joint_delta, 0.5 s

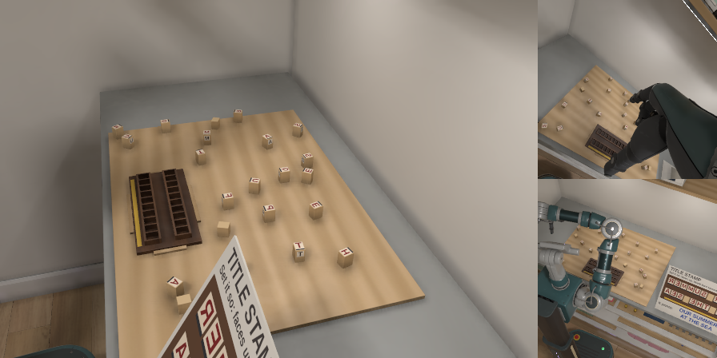R joints 129 -2 -71 96 -86 109 -81, 344 180 468, 0 0 -100, 100 0 0, 72, tips 15 -12 123, 16 105 124, 6 43 75, -10 40 66, -21 39 60. Torso joints 679. Base. Camera 360 -814 643, 28 77 -58, 94 -33 1

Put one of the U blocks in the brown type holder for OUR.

R499503500503500500500500t500500500i500500500m500500500r500500500l500500500 B516631480
